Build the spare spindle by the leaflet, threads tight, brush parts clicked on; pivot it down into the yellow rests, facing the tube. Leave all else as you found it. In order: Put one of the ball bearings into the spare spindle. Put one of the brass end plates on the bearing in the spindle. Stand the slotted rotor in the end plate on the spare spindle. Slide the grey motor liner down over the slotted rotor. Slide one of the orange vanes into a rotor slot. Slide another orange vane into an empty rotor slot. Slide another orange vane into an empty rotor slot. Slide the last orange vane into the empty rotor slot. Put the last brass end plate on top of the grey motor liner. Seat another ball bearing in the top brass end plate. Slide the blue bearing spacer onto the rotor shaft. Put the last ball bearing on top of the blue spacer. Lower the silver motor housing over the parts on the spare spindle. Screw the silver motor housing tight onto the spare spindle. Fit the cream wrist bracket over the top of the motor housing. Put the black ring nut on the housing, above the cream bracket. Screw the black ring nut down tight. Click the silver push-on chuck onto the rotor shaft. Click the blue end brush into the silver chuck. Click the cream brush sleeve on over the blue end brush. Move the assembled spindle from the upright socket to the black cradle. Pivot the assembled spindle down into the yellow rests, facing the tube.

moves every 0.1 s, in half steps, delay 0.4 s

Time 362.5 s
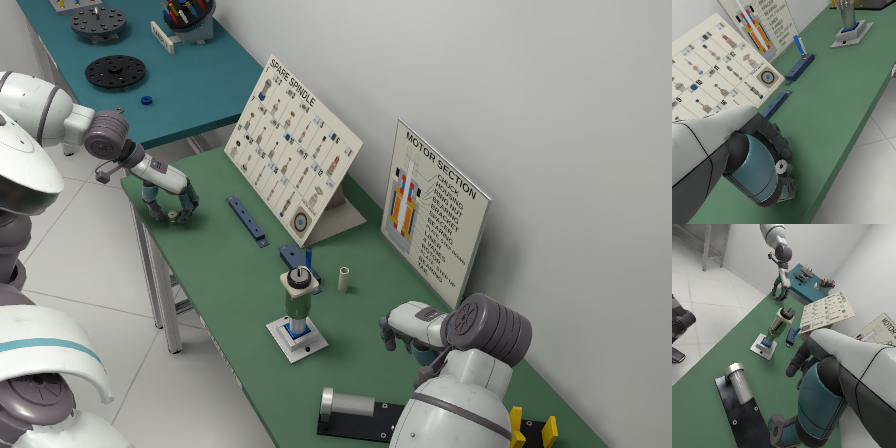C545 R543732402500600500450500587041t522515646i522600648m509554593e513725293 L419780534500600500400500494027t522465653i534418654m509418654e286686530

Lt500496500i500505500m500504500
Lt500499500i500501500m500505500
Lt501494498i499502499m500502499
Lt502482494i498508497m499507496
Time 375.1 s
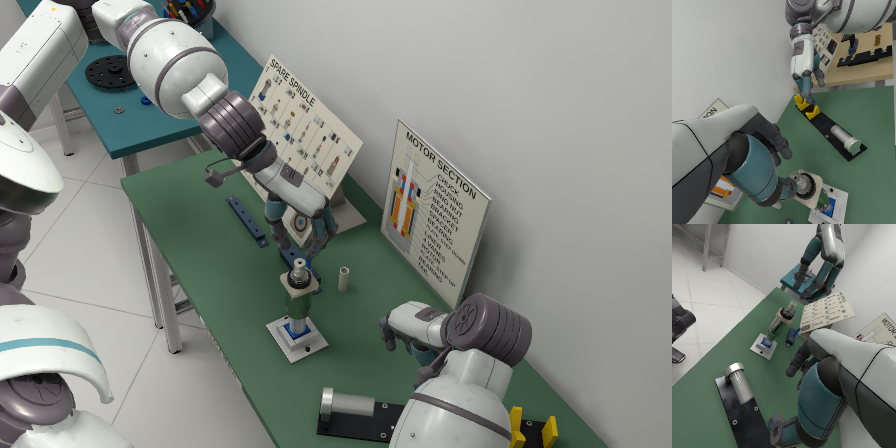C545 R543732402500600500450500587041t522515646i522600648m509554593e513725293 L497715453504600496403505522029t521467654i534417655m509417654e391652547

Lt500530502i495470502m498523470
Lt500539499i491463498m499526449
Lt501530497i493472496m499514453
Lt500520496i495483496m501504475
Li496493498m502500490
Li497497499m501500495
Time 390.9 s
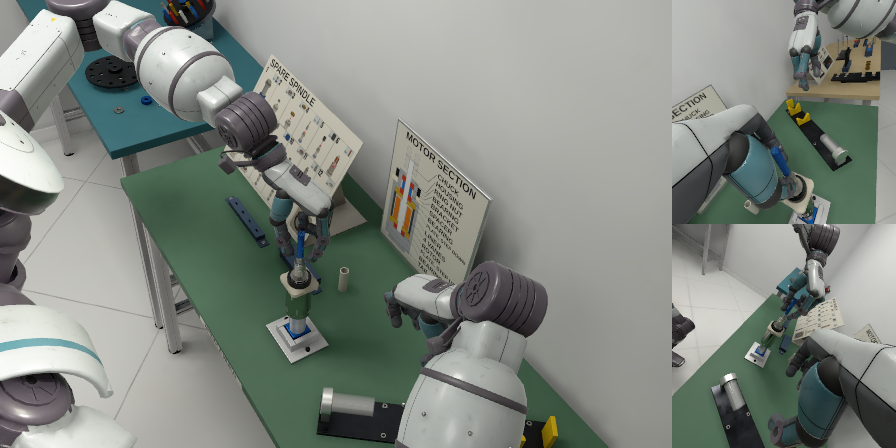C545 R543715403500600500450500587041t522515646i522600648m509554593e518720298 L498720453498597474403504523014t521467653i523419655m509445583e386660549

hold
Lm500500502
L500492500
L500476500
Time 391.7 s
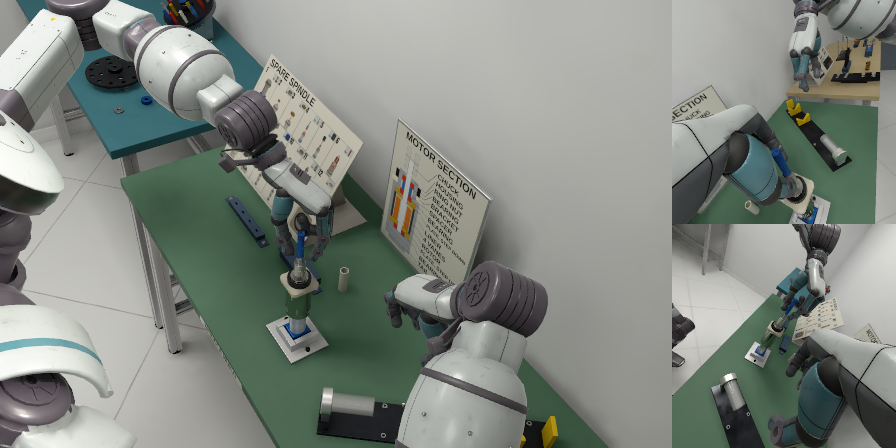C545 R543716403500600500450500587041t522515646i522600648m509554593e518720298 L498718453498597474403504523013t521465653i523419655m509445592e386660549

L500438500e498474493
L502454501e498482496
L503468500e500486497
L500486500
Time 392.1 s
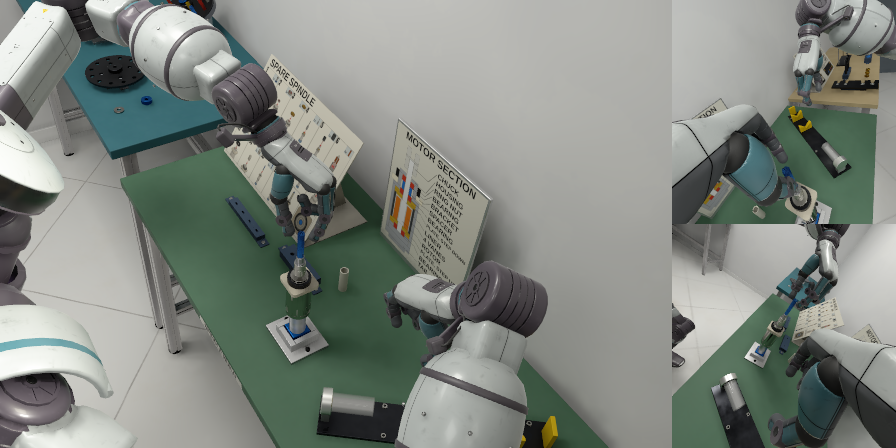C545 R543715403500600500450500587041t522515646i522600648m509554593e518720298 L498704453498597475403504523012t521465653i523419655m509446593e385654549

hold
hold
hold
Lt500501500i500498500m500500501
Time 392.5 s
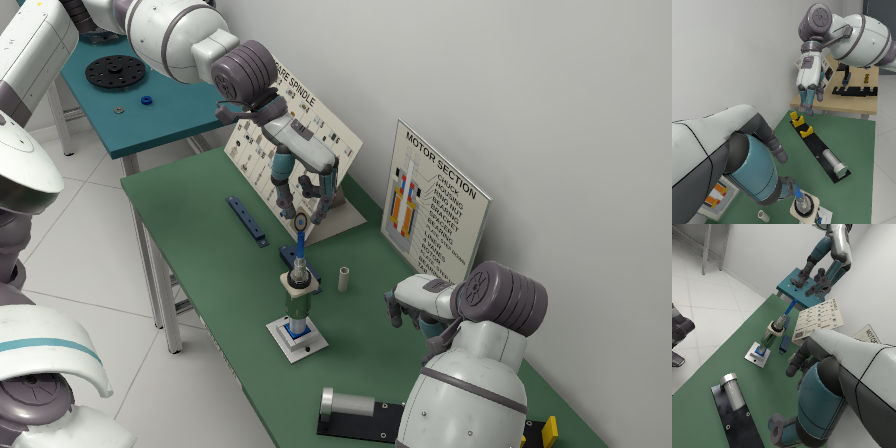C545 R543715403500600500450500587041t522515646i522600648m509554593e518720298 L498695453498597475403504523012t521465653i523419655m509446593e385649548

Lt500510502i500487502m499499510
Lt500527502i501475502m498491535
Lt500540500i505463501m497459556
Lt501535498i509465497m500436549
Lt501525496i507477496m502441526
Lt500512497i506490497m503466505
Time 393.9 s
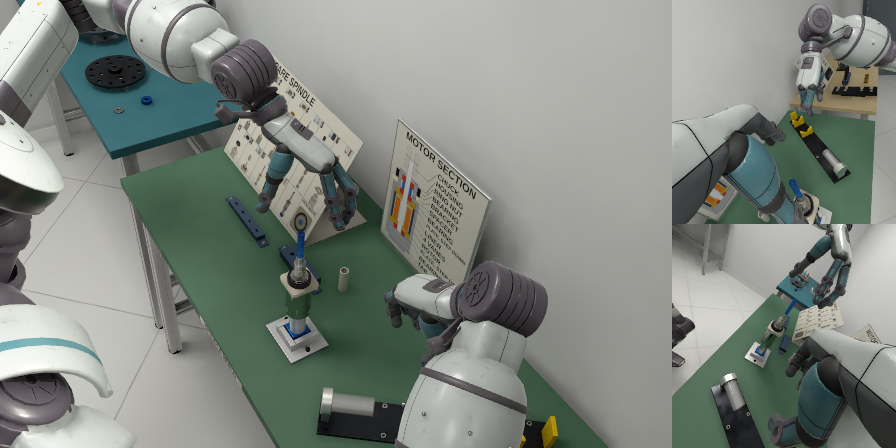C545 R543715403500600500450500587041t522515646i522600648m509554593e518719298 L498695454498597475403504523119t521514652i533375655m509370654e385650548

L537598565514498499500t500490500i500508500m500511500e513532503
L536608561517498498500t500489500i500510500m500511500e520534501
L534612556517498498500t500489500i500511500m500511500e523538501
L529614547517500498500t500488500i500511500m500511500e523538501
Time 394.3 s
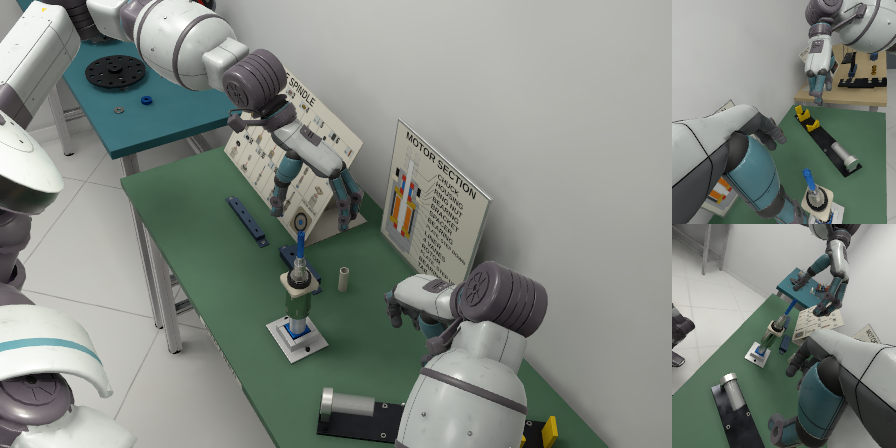C545 R543716403500600500450500587041t522515646i522600648m509554593e518720298 L503705462499598478403504522100t522504653i533382655m509384654e385654549

Re500500500 L523614538515500497500t500489500i500511500m500511500e524540499
L518610528513498497500t500489500i500511500m500511500e521544499
L513602521511498499500t500491500i500511500m500504500e518544500
L507590514508500499500t500491500i500505500m500504500e518538497
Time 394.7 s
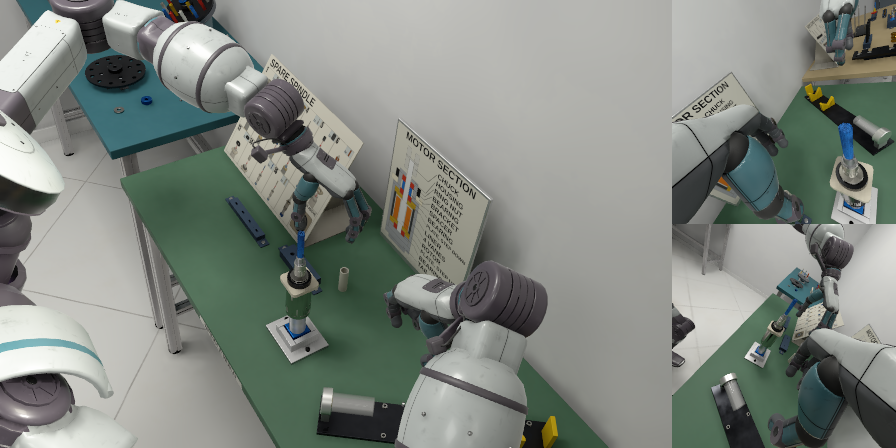C545 R543715403500600500450500587041t522515646i522600648m509554593e518720298 L511727476499599488402501521074t521491653i534394654m509398654e389662549

L505572507505500497500t500497500i500505500m500503500e513530497
L500556503t500497500i500504500
L500538500t500501500i500499500m500499500
L502514501t500493499i500503499m500503499
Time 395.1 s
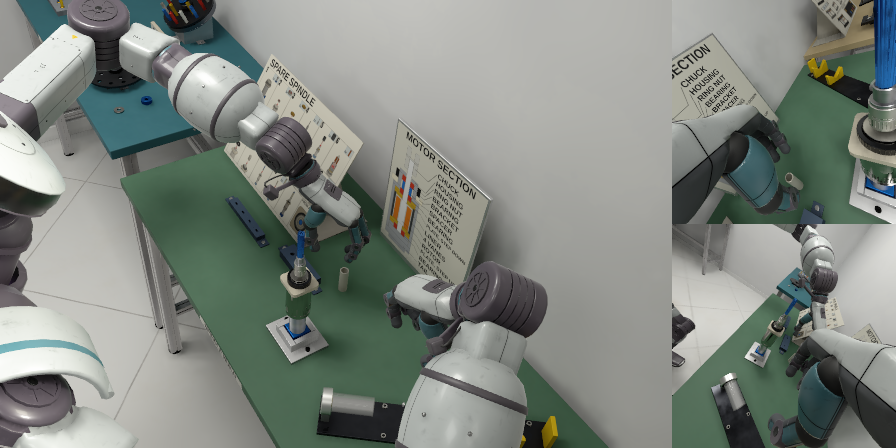C545 R543716403500600500450500586041t522515646i522600648m509554593e518720298 L515751483499600497402500521048t521478653i534407654m509410654e394671549

L500506500t500499500i500501500m500501500
Lt500498500i500501500m500501500
Lt501490498i499505499m500505499
Lt500500501i500500501m500500501
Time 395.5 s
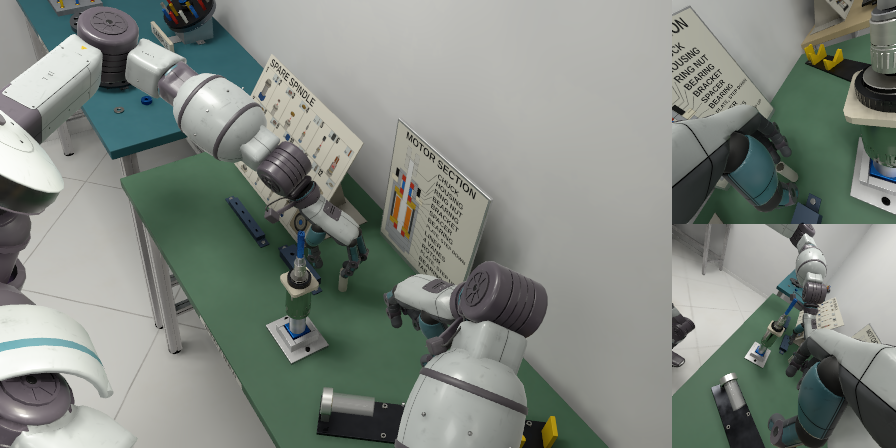C545 R543715403500600500450500587041t522515646i522600648m509554593e518720298 L516764484500600500402500521041t521474653i534411654m509412654e396677548

L506500502t500495499i500502500m500502500
L513502506t499505501i501498501m500497501
L519504508i500499500
L521506509502500501500
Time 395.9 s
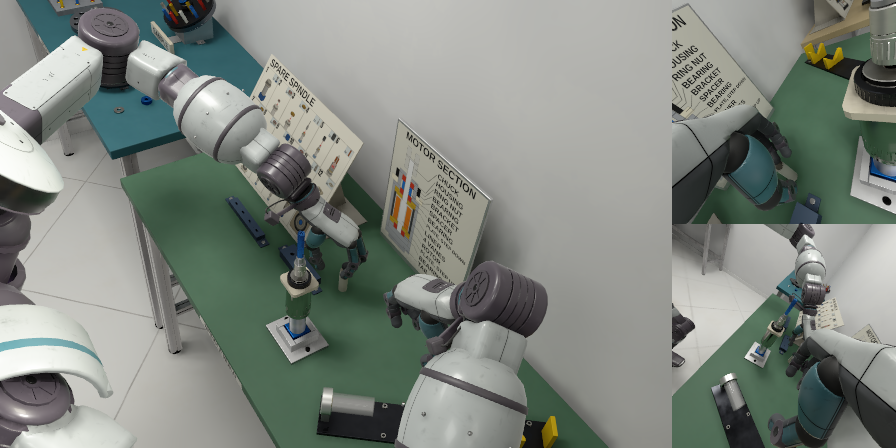C545 R543715403500600500450500587041t522515646i522600648m509554593e518720298 L516764484501600500402501521030t522466652i533415654m509416653e396677548

L519508508
L515512507
L509516505
L506518502
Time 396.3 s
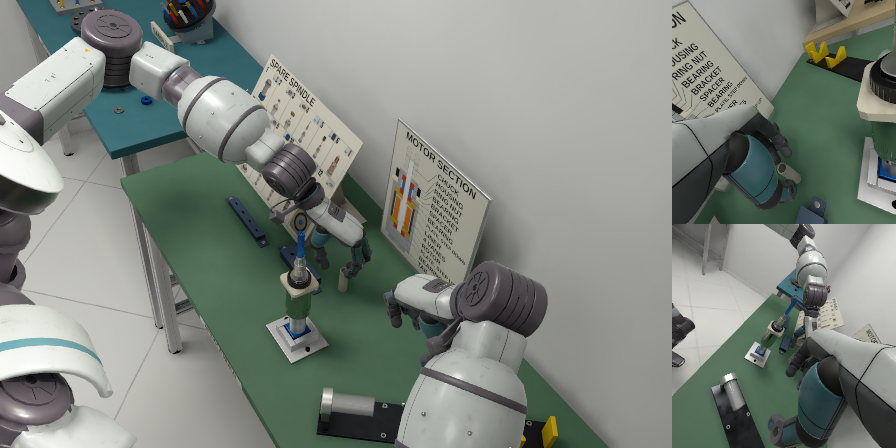C545 R543715403500600500450500587041t522515646i522600648m509554593e518720298 L519764485500600500402500521035t521469653i534414655m509414654e397677548

L503520503
L502522501e503506500
L500518500
L500512497
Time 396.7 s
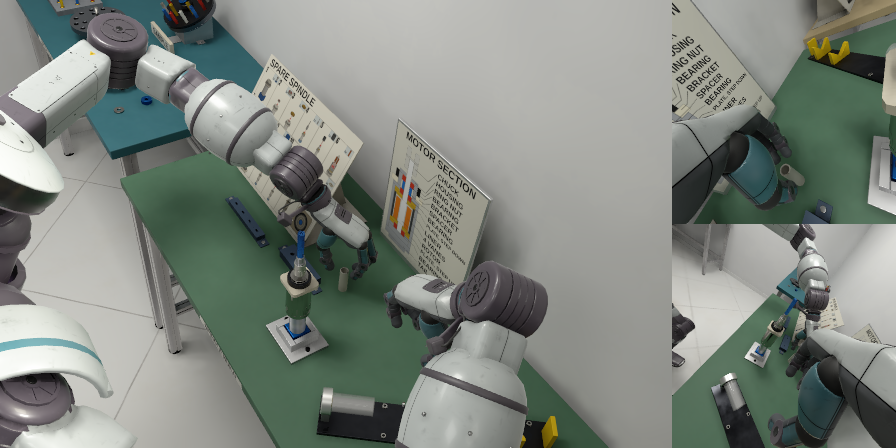C545 R543715403500600500450500587041t522515646i522600648m509554593e518720298 L521767487500600500402500521036t521470653i533413655m509414654e400679547

L500506500
hold
hold
hold
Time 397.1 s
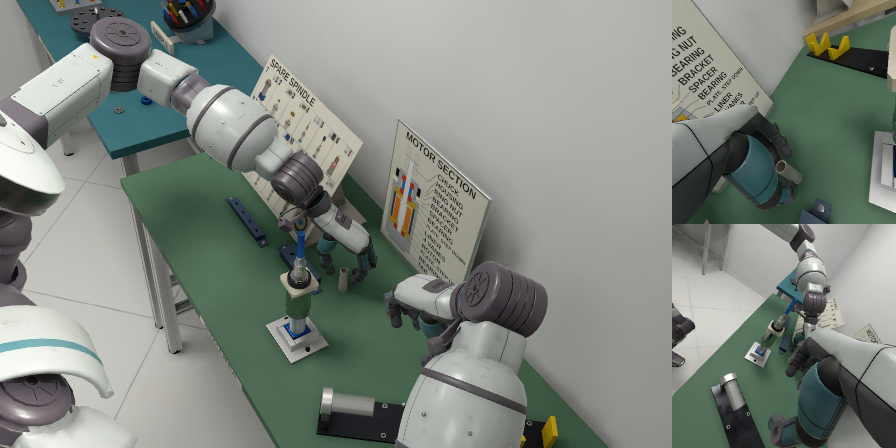C545 R543716403500600500450500587041t522515646i522600648m509554593e518720298 L522771487500600500402500521036t521470653i533413655m509414654e401680547

Lt500497500i500504500m500503500
Lt500495500i500505500m500505500
Li500505500m500505500
Lt500496500i500505500m500505500
Lt500496500i500505500m500505500
Li500505500m500505500
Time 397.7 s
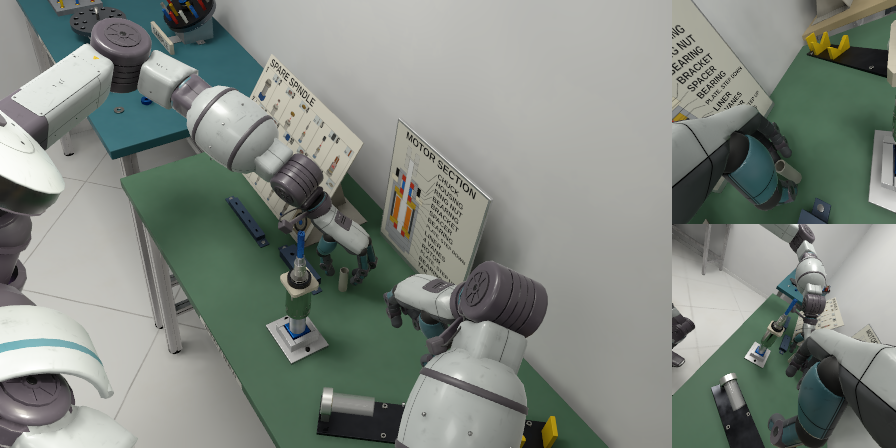C545 R543715403500600500450500587041t522515646i522600648m509554593e518720298 L522772487500600500402500521035t521470653i533414655m509414654e401681547

Lt500496500i500505500m500505500
Lt500496500i500505500m500505500
Lt500496500i500506500m500505500
Lt500496500i500506500m500505500
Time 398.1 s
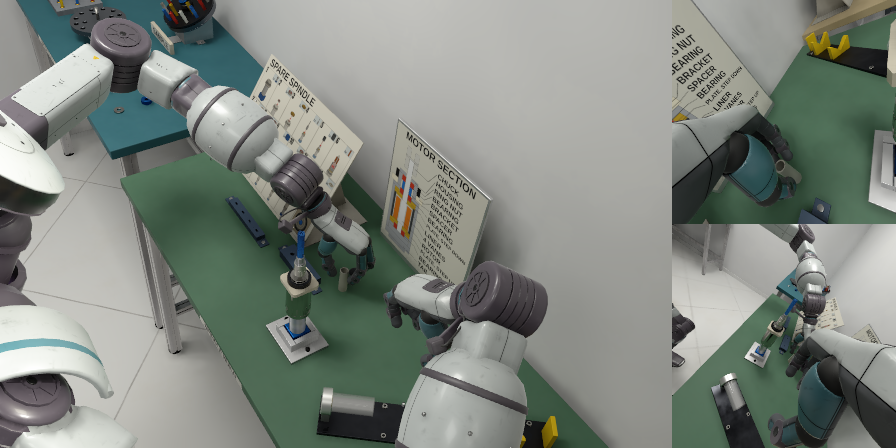C545 R543715403500600500450500587041t522515646i522600648m509554593e518720298 L522772487500600500402500521023t521464653i533421655m509421655e401681547

Lt500499500i500501500m500501500
Lt501488496i499505497m500505497
Lt502475491i498510495m499510494
Lt504468487i497515494m499514493
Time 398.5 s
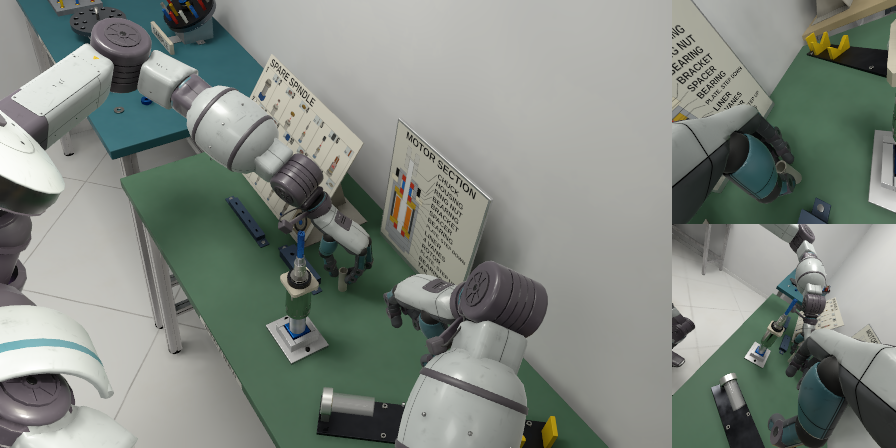C545 R543715403500600500450500587041t522515646i522600648m509554593e518720298 L522772487500600500402500521013t522460653i534427655m509426655e401681547

hold
Li497516494
Lt503472489i497517493m499514493
hold
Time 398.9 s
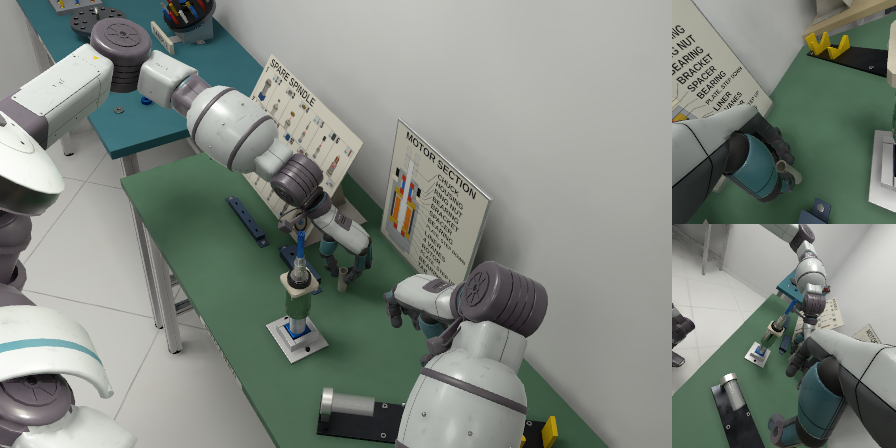C545 R543715403500600500450500587041t522515646i522600648m509554593e518720298 L522772487500600500402500521009t522458653i534428654m509428654e401681547

hold
L498484499
L498464499
L500436497e493462502
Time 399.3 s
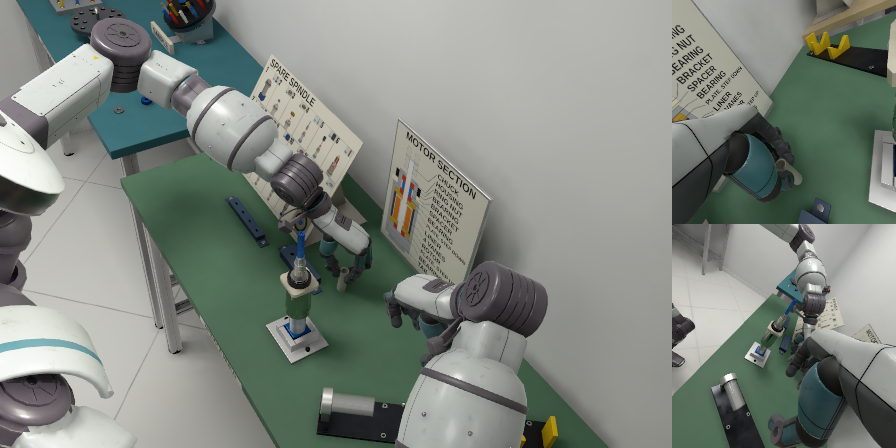C545 R543715403500600500450500587041t522515646i522600648m509554593e518720298 L522772487500600500402500521007t522456652i534428655m509428654e401681547

L498414496e492450501
L495390491e486440501
Re500502500 L489378485e482440500
Re502502501 L484374479e482440500
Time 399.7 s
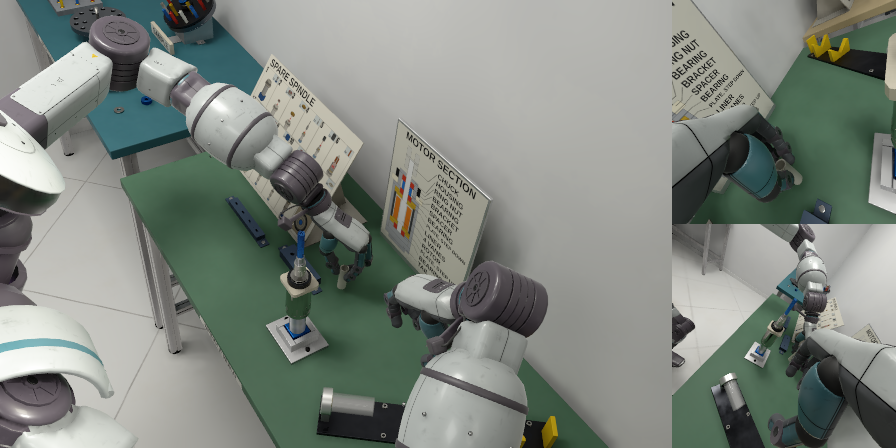C545 R543716403500600500450500587041t522515646i522600648m509554593e518720298 L522768487500600500402500521007t522456652i535428654m509428654e400679547

L479372472e481438497
L475374464499502502500e484438494
L470380457e486438491
L464386449e488442490
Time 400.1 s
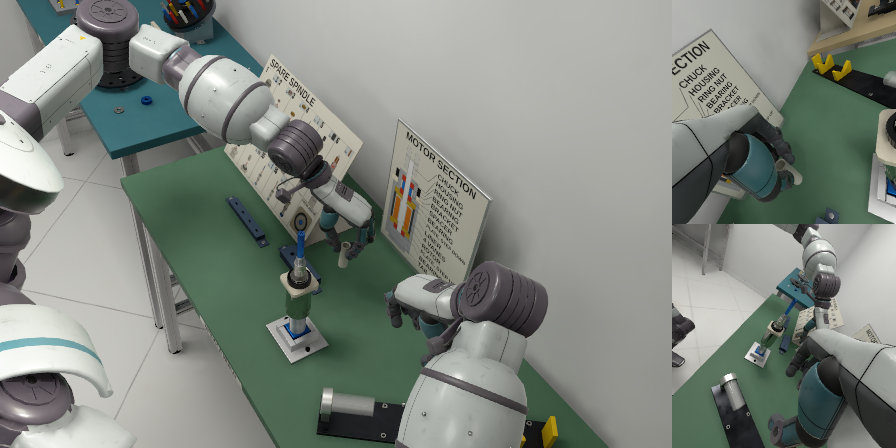C545 R543716402500600500450500587041t522515646i522600648m509554593e518720298 L520747485500600501402500521007t522456652i535428654m509428654e397668547

L461386444e489442488
L454398439499502502500e489448488
L453408435e490448487
L454426436e494452485
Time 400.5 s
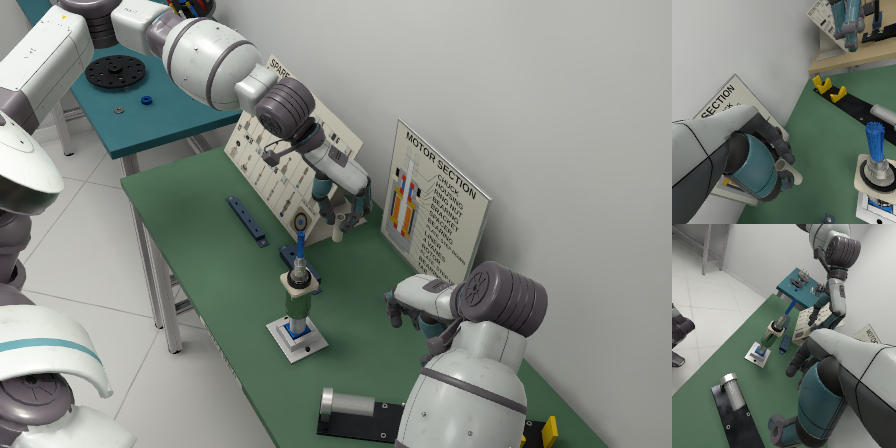C545 R543716403500600500450500587041t522515646i522600648m509554593e518720298 L515720478500600500402500521007t522456652i535428654m509428654e393655547

L459442443
L467466452
L475482464
L484502479
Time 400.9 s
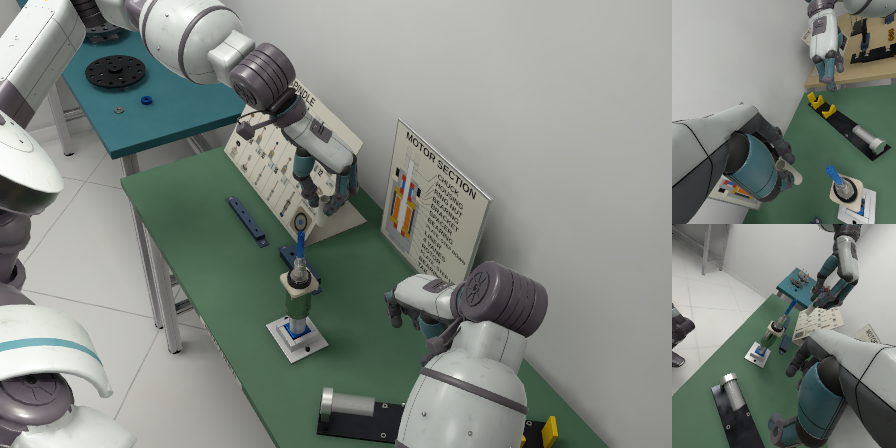C545 R543715403500600500450500587041t522515646i522600648m509554593e518720298 L504696463501600500402501522007t522456652i535428654m509428654e390641544

L492512491
L500512497
hold
L500502500
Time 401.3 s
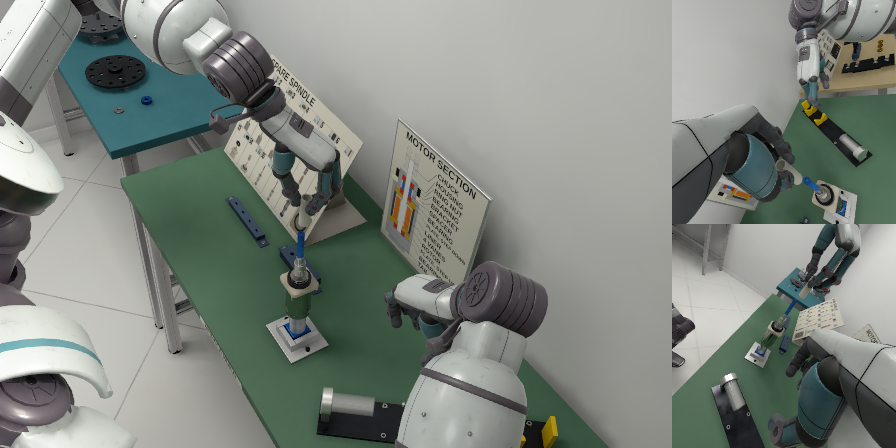C545 R543715402500600500450500587041t522515646i522600648m509554593e518720298 L498690454500600500402500522007t522456652i535428654m509428654e390637542

Lt504473489i496517493
hold
hold
L500502500
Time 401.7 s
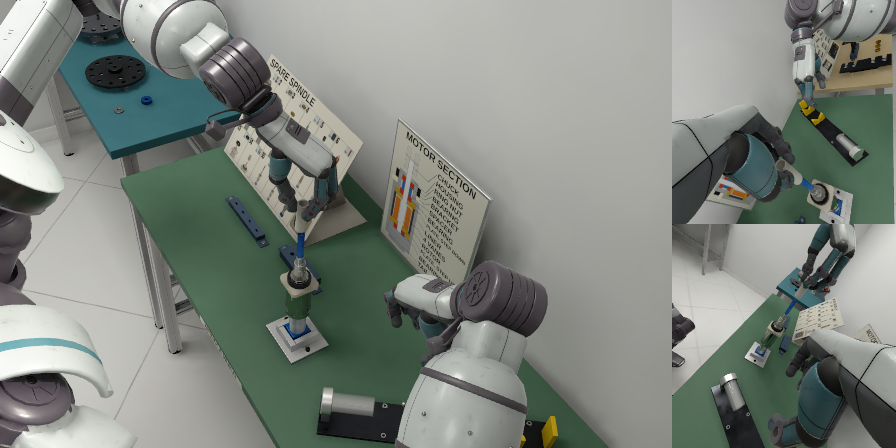C545 R543716403500600500450500587041t522515646i522600648m509554593e518720298 L497692453500600500402500522007t522456652i535428654m509428654e390638542

L499506502498500496500
L497510500496500492500
L496512502498500493500
L499508502498500496500
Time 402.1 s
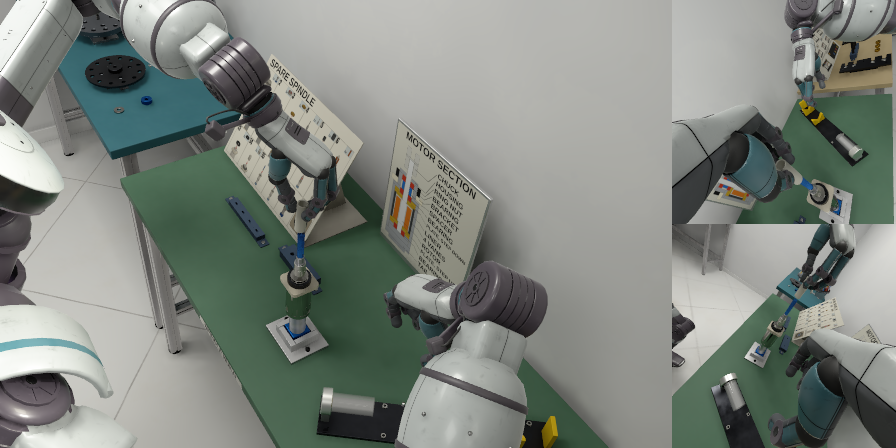C545 R543715403500600500450500587041t522515646i522600648m509554593e518720298 L497692453500600500402500522007t522456652i534428654m509428654e390638542

L500506500e494498501
L500506500
L500504500
L500506500
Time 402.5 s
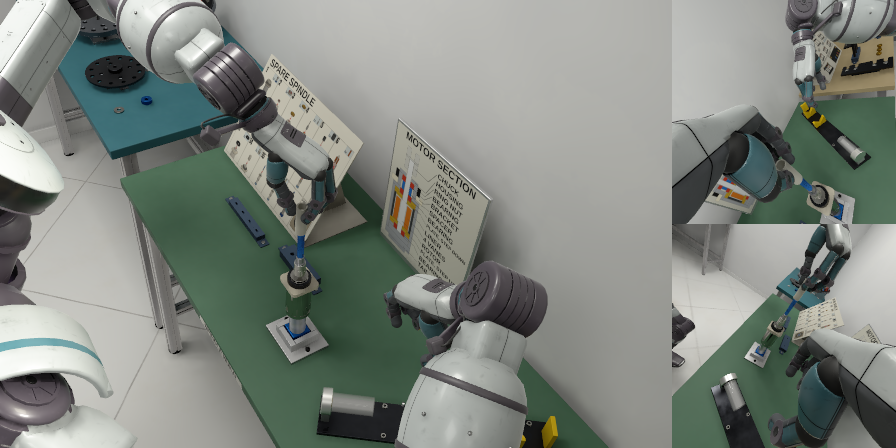C545 R543715403500600500450500587041t522515646i522600648m509554593e518720298 L497694453504600498403505522007t522456652i534428654m509428654e388640544

L500508500
L500510500
L500512500
L500512500
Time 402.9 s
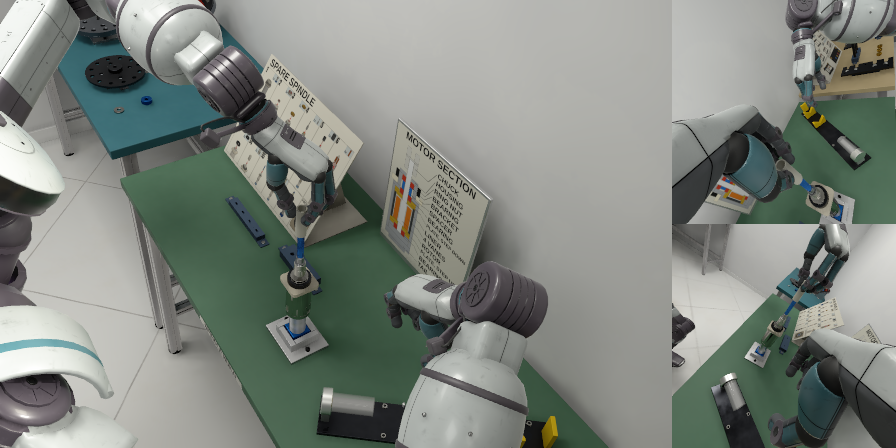C545 R543715402500600500450500587041t522515646i522600648m509554593e518720298 L497695453504600498403505522007t522456652i534428654m509428654e388640544

L500512500
L500512500
L500512500
L500510500
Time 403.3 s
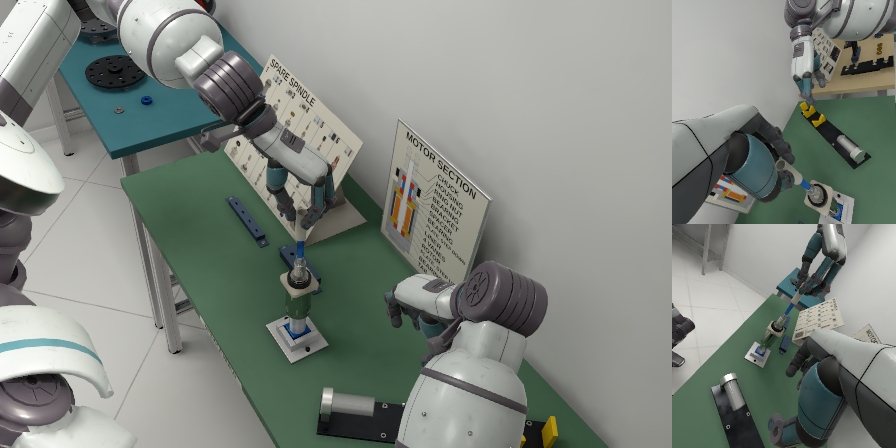C545 R543715403500600500450500587041t522515646i522600648m509554593e518720298 L497697453504600498403505522007t522456652i534428654m509428654e388641544

L500510500
L500512500
L500512500
L500512500
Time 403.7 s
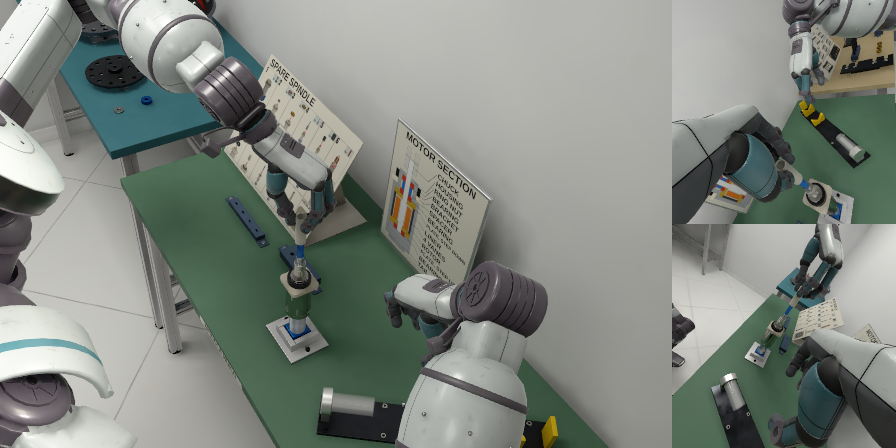C545 R543715403500600500450500587041t522515646i522600648m509554593e518720298 L497700453504600498403505522007t522456652i534428654m509428654e388642544

L500512500
L500512500
L500512500
L500512500
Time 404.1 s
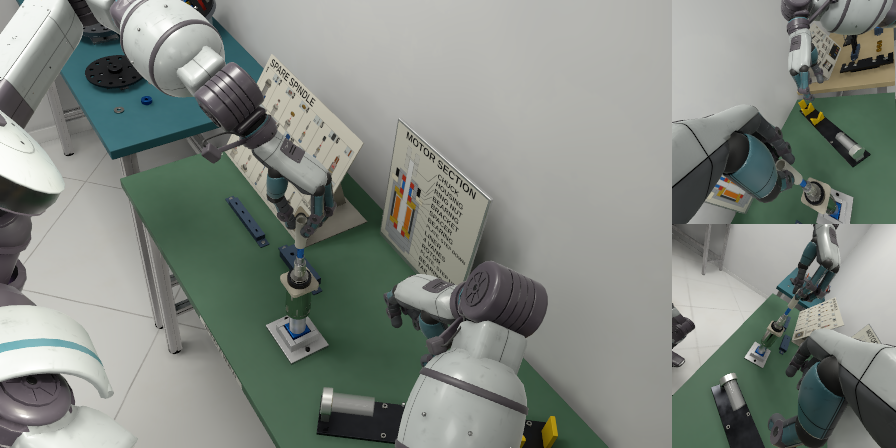C545 R543715403500600500450500587041t522515646i522600648m509554593e518720298 L497702453505600498403505522007t522456652i534428654m509428654e389644545

L500512500e500498500
L500510500
L500510500
L500512500
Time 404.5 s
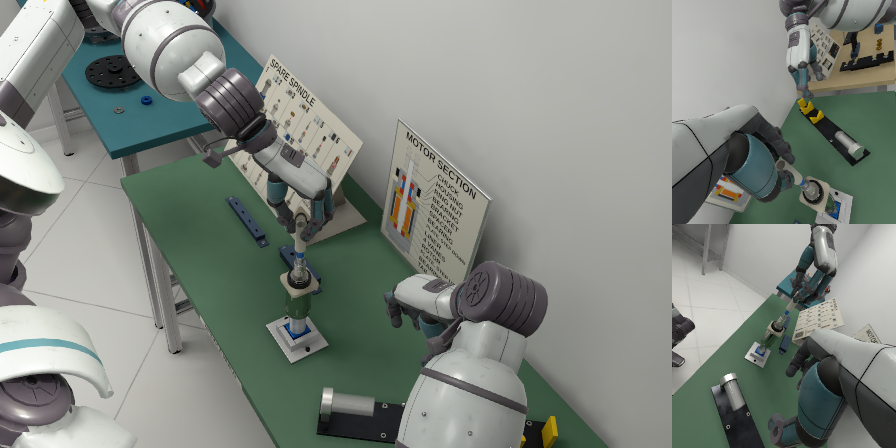C545 R543715403500600500450500587041t522515646i522600648m509554593e518720298 L497704453504600498403505522007t522456652i534428654m509428654e389645545

L500512500t505473490i496518493
L500510500
L500510500
L500512500
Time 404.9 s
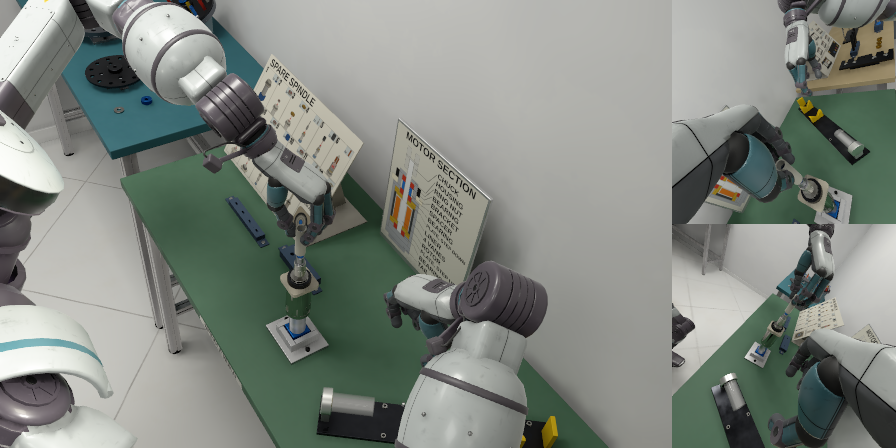C545 R543715402500600500450500587041t522515646i522600648m509554593e518720298 L497707453504600498403505522007t522456652i534428654m509428654e390645545

L500512500
L499512502
L499512502
L500510500
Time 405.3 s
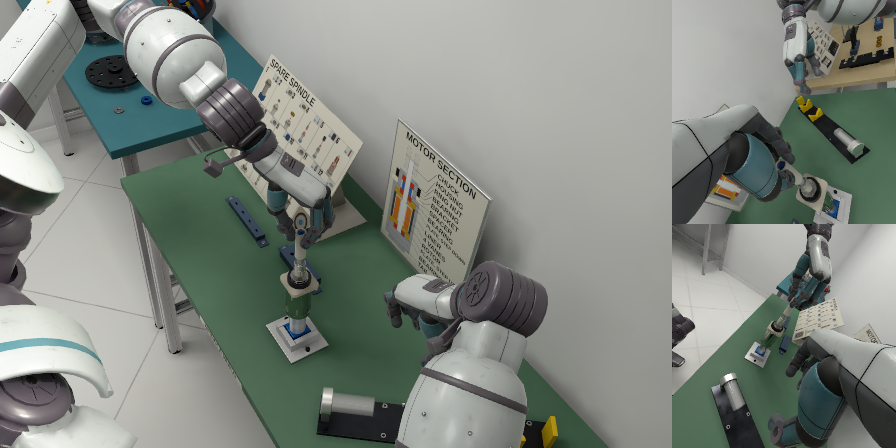C545 R543715403500600500450500587041t522515646i522600648m509554593e518720298 L497709453505600498403505522007t523456652i535428654m509429654e390647545

L500506500
L500504500
L500506500
L500500500t503472489
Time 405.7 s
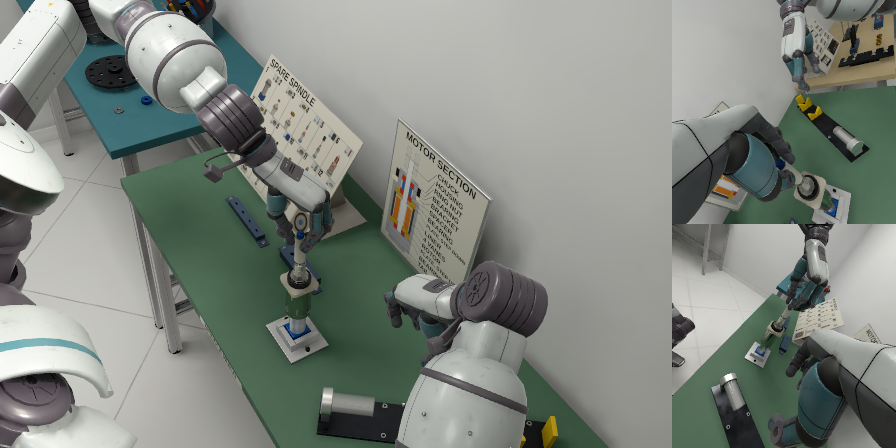C545 R543715403500600500450500587041t522515646i522600648m509554593e518720298 L497712453504600498403505522007t523456652i535428654m509429654e390648546

hold
hold
hold
hold
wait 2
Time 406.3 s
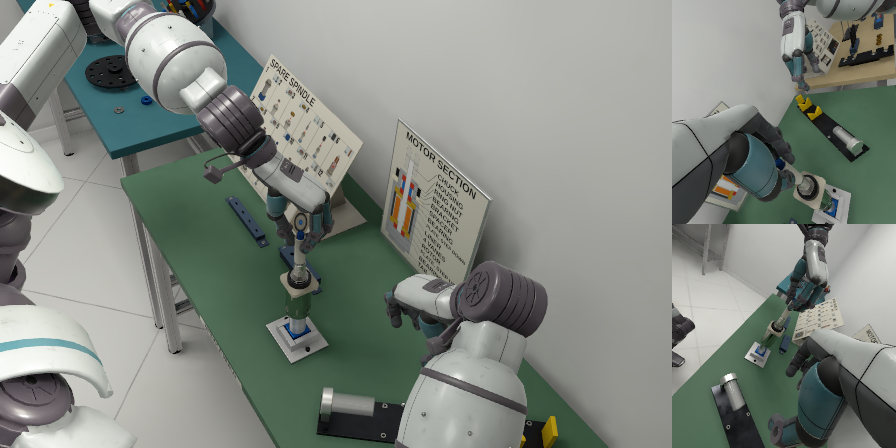C545 R543716403500600500450500587041t522515646i522600648m509554593e518720298 L497712453505600498403505522007t523456652i535428654m509429654e390649546

L500504500
L500506500
L500508500
L500512500
L500514500
L499516502t502473489i495519492m499512494
L499520502
L500522500
L500524500t503471488i498516494m499513494
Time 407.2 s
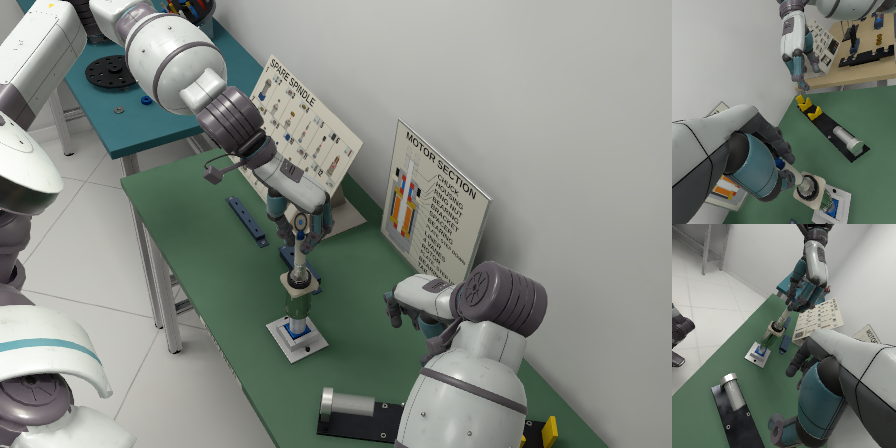C545 R543715402500600500450500587041t522515646i522600648m509554593e518720298 L497712453505600498403505522007t523456652i535428654m509429653e391649546

L499526502
L499528502
L502500501
hold
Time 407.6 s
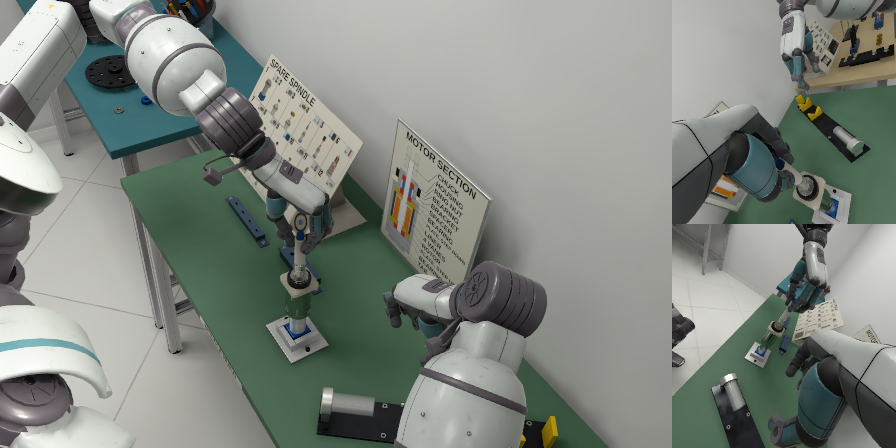C545 R543715402500600500450500587041t522515646i522600648m509554593e518720298 L497713453505600498403506522007t522457652i533428654m508430653e391650546

L503502500500500500500
L500502500
hold
hold
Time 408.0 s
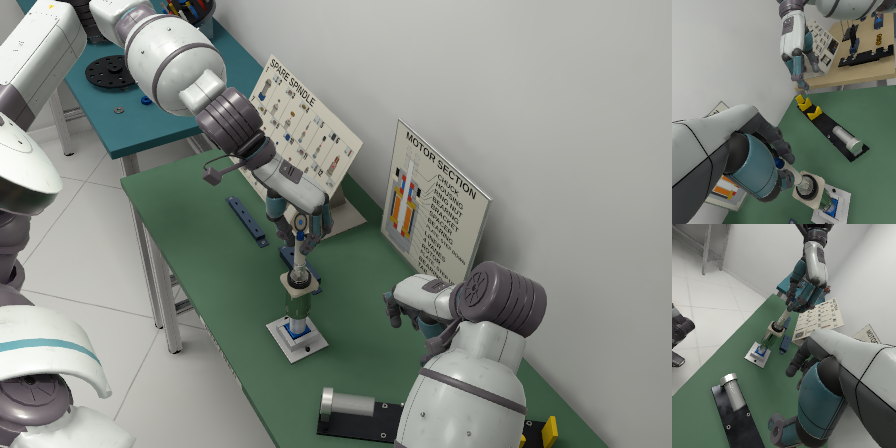C545 R543716403500600500450500587041t522515646i522600648m509554593e518720298 L497713453505600498403505522006t522456652i535428655m508430653e391650546

hold
L500500500
L499498502
L499496502
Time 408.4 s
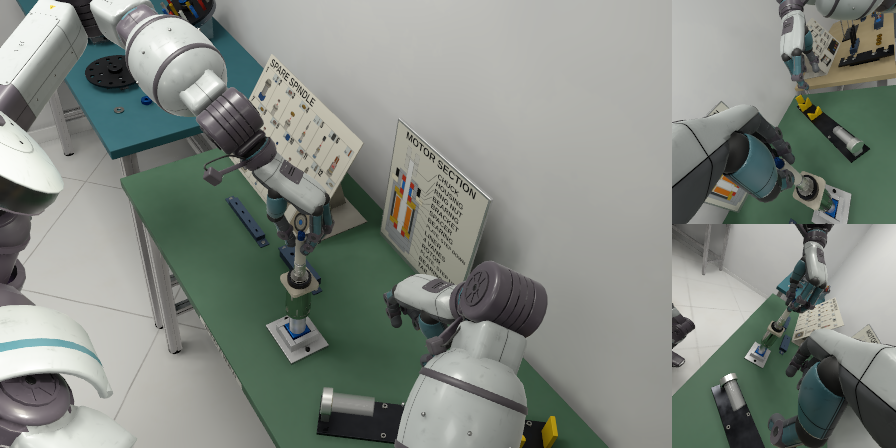C545 R543715402500600500450500587041t522515646i522600648m509554593e518720298 L497713453505600498403506522006t522456652i535428655m508430653e391650546

L500494500
L501492498
L501490498
L500490500
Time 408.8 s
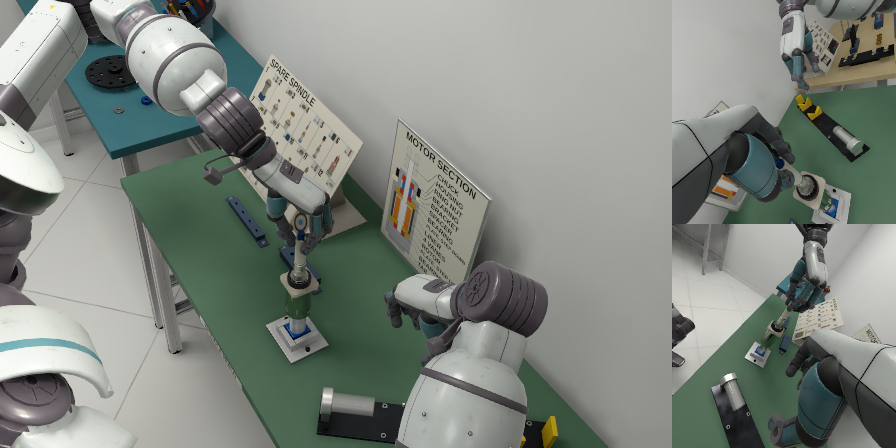C545 R543716403500600500450500587041t522515646i522600648m509554593e518720298 L497713453505600498403505522006t522456652i535428655m508430653e390650546

L500500500
hold
L498498499
hold
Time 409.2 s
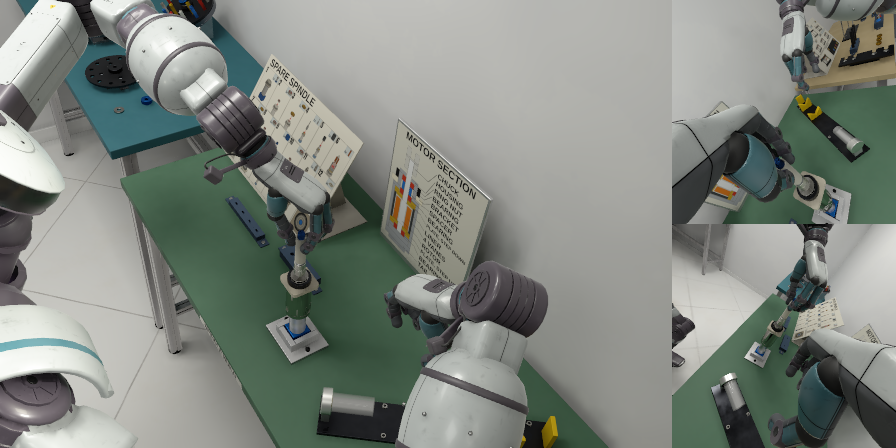C545 R544716403500600500450500587041t522515646i522600648m509554593e518720298 L497712453505600498403505522006t522456652i535428655m508430654e391650546

hold
hold
hold
Rt500498501i501503502m500500503
Rt502490505i503512506m499502521
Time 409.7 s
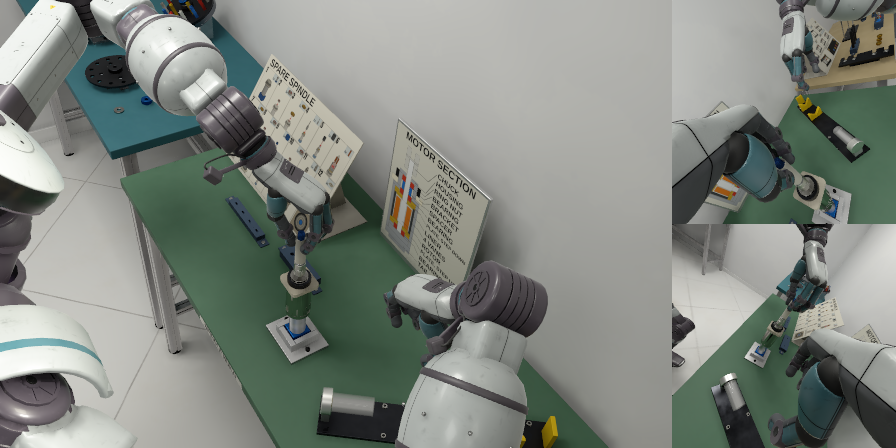C545 R543716403500600500450500587041t522515646i522600648m509554593e518720298 L497712453505600498403505522006t522456652i535428655m508430654e391650546

Rt501482507i505521507m498524547
Rt494478504i507520504m499554556
Rt495481501i507513501m501566540
Rt500488499i507507499m502553515
Ri505505499m502529501
hold
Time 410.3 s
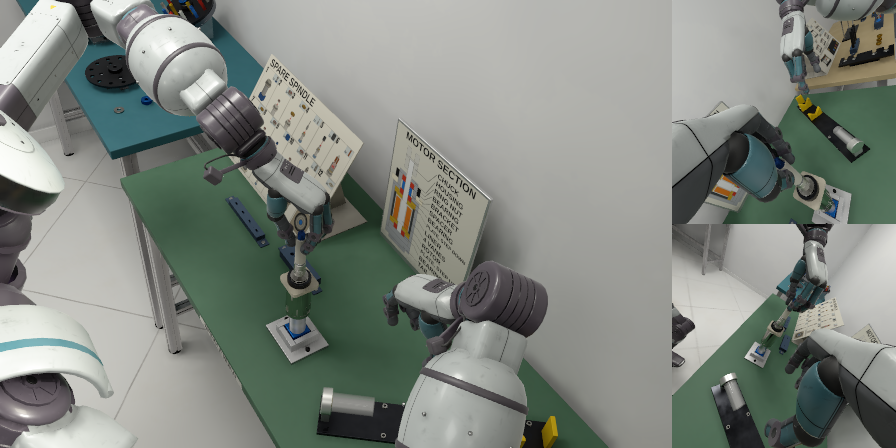C545 R543716403500600500450500587059t523506651i524613654m508557616e518720298 L497712453505600498403505522006t522456652i535428655m508430654e391650546

R500498500t501503501i501498500m500500499 Lt502476491i497514495m500511494
R500486500t500506502i500493501m500494500 Lt501490497i499506498m500505498
R499468502t500510501i500491501m500490500 Lt500501500i500499500m500499500
R496448505499500502500t500511501i500490500m500489500 L500496500
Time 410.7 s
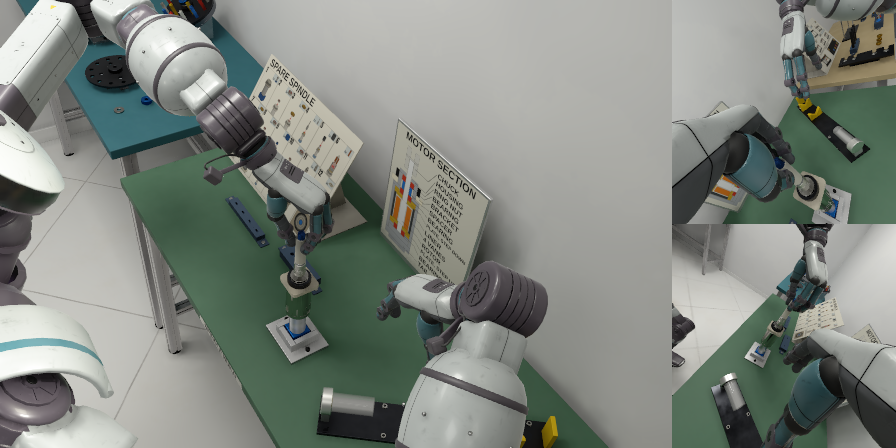C545 R543716403500600500450500587119t521487652i533628654m509626655e518720298 L497712453505600498403505522006t522456652i535428655m508430654e391650546

R495434509497500503500t500511500i500490500m500489500 Lm500499500
R493432515496500507500t500507500i500490500m500489500e526466537 L499496502t500500499i500499500
R489440519495500509500i500490500m500489500e525450526 Lt500501500i500498500m500498500
R485452527494498511500t500501498i500496500m500495500e522454526 Lt500506500i499493500m500493500
